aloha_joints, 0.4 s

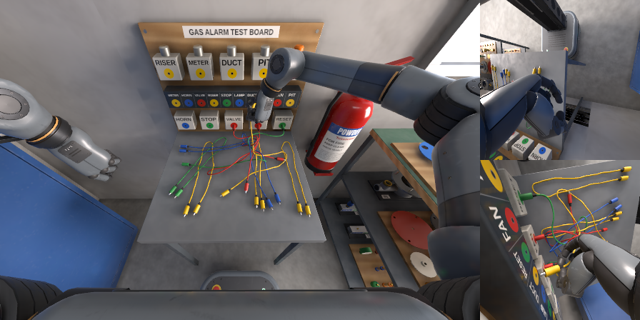R joints 89 53 -84 74 -65 63 -2, 662 -34 931, 59 62 -52, -53 -19 -83, 0, tips 14 39 106, 24 51 108, 6 45 63, -14 43 56. L joints 89 126 -90 125 -69 70 57, 407 372 945, 62 31 -73, 44 63 64, 6, tips 17 -30 107, 25 -62 109, 6 -44 75, -13 -40 67. Torso joints 531. Base. Head 0 50. Camera 127 0 1282, 65 0 -76, 0 -100 0
[1.556, 2.203, -1.574, 2.186, -1.213, 1.214, 0.999, 0.07, 0.017, -0.030, 0.107, 0.025, -0.062, 0.109, 0.006, -0.044, 0.075, -0.013, -0.040, 0.067, 1.561, 0.923, -1.473, 1.290, -1.141, 1.107, -0.033, 0.00, 0.014, 0.039, 0.106, 0.024, 0.051, 0.108, 0.006, 0.045, 0.063, -0.014, 0.043, 0.056, 0.531, 0.000, 0.000, 0.000, -0.001, 0.869]

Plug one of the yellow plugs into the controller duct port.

[1.556, 2.203, -1.574, 2.186, -1.213, 1.214, 0.999, 0.07, 0.018, -0.029, 0.107, 0.025, -0.062, 0.109, 0.006, -0.044, 0.074, -0.013, -0.040, 0.066, 1.563, 0.902, -1.475, 1.250, -1.148, 1.105, -0.052, 0.00, 0.020, 0.052, 0.099, 0.023, 0.038, 0.099, 0.006, 0.045, 0.063, -0.013, 0.043, 0.056, 0.531, 0.000, 0.000, 0.000, -0.002, 0.869]
